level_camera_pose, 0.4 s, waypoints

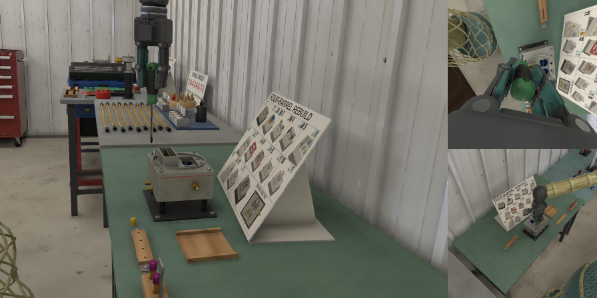R -169 116 1065, 0 100 -1, 97 0 -23, 31. Base. Camera 413, 1 26 97, 100 -6 0
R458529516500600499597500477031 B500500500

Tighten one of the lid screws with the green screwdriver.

R458528516499600499579501562000
